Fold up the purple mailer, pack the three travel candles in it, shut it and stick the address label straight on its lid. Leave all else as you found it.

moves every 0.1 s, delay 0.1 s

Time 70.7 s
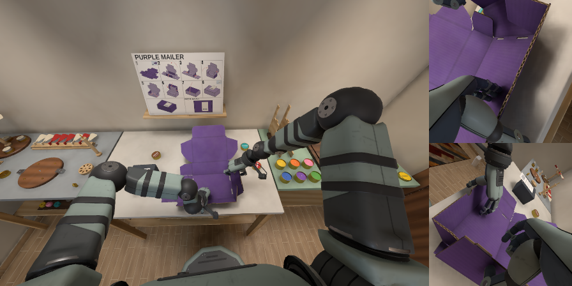C548 R525651334508600500400508505029t513510591i513565591m505537562r492534556e564541308 L489676312496599488476488404080t513507604i518415605m504414605r490414602e427590298

R502477497
R501485498t500501500
R501496499t500502500
Rt500502500 Lm503494500
hold
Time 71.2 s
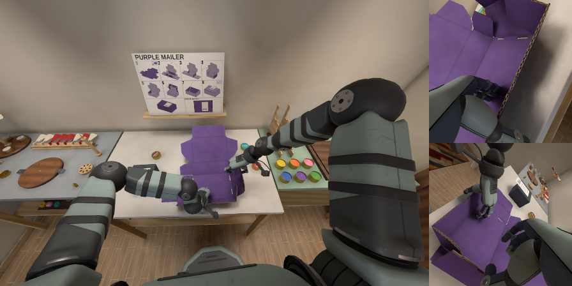C548 R526644333507600499400507505027t513512591i513565591m505537562r492534556e566535305 L489676312496599488476488404080t513507604i518415605m504414605r490414602e427590299

hold
Rt501501500
R501500500 Lm502494501
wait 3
Ri500501501 Lm503495502
Rt500497505i500505507m499501507r500499503
Rt502490512i501514513m499510528r499499518
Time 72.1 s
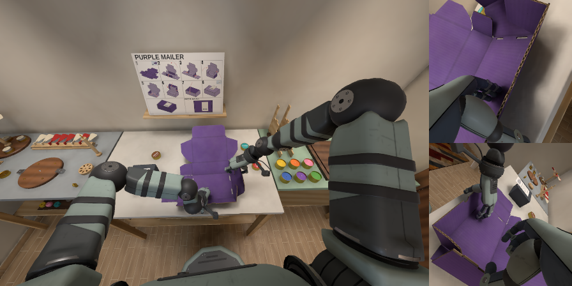C548 R526644333507600499400507505027t514512592i513567594m505537564r492533556e566535305 L489676312496599488476487404080t513507604i518415605m503414605r490414602e427590298

Rt501482512i502517511m498534540r498519540
Rt501480507i504516505m499546533r498549542
Rt499488502i502508501m499539515r499551526
Rt498495499i503504499m500524502r500537506
Rt498498499m500511499r500517498
